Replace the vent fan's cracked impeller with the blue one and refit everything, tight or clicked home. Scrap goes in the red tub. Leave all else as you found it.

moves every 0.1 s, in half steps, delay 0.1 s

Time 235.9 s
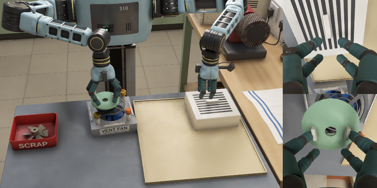C538 R469715515505598481597500525059t518464631i519540631m481529630r481472630e392649544 L563719530499600500504500400026t518521631i519479631m481479631r481521631e593658601

Rt500504500i500493500m500504501r500496501 L517510504
Rt500503500i500494500
Rm500503500r500497500
Ri500495500r500497500
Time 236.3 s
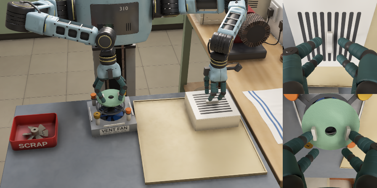C538 R472717520504598481598500521060t518464631i519540631m481532631r481470631e395649543 L568722531499600500515500401026t518521631i519479631m481479631r481521631e594660603

Rt500505499i500491499m500498499r500502499
Rt500507499i500488499m500495499r500505499
R496500501 L498496501
Ri500489499 L496496500
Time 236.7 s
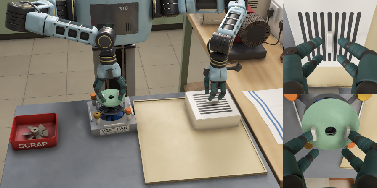C538 R472717520505598482598500522059t518464631i519540631m481530630r481471630e395649543 L569722531500600500515500401026t518521631i519479631m481479631r481521631e594660603

Rt500505499i500491499m500501500r500499500
R496500501t500504500i500492500m500503501r500497501
Ri500493500m500504501r500496501
Rt500503500i500494500m500504501r500496501
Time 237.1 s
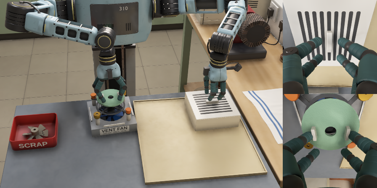C538 R472717520505598482598500522060t518463631i519540631m481530631r481471630e395649543 L568722531500600500515500401026t518521631i519479631m481479631r481521631e594660603

Ri500495500m500503500
R496502501t500505500i500493500m500500499r500500499
R496506500t500507499i500489499m500496499r500504499
R496510500i500488499m500495499r500505499
R497510499501500497500
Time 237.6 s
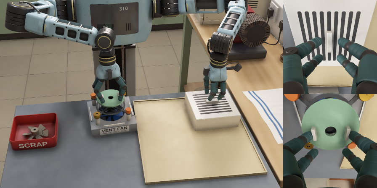C538 R472717519505598482598500522060t518464631i519540631m481532630r481469630e395649543 L568722531500600500515500401026t518521631i519479631m481479631r481521631e594660603

R498514501t500505500i500490499m500499500r500501500
R496520501t500504500i500492500m500502501r500498501
R497528503i500493500m500504501r500496501
R497530503t500504500i500494500
